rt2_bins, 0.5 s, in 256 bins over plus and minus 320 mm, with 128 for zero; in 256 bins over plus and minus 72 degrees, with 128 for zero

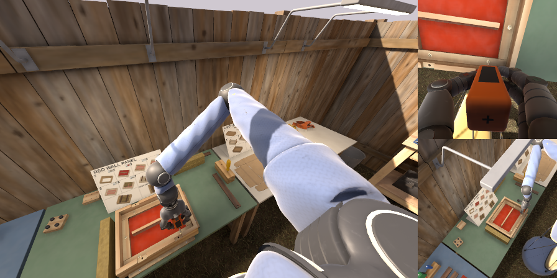R 479 -49 175, 0 -1 -100, 7 -100 1, 36, tips 0 -28 176, 15 30 177, -15 30 177. Base. Camera 133 -46 929, 71 -38 -60, -47 -88 0

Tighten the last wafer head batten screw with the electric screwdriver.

0 129 128 136 128 128 131 220 128 128 128 128 128 128 128 128 128 128 128 128
